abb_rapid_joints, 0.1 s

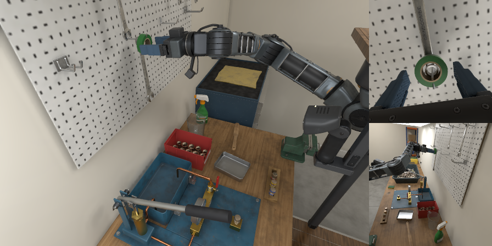R joints 22 107 -73 94 30 -79 73, 1011 214 706, 99 -1 -13, 1 100 0, 80. Torso joints 421. Camera 640 778 917, 33 -71 -62, -91 -41 -2
MoveAbsJ [22.1,107.3,-72.9,93.5,29.8,-79.5,72.9], vmax, fine, tool0;
g_MoveTo 80.0;
Set_torso [421.0];

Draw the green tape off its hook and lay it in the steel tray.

MoveAbsJ [21.6,105.9,-74.2,91.8,24.3,-76.0,74.1], vmax, fine, tool0;
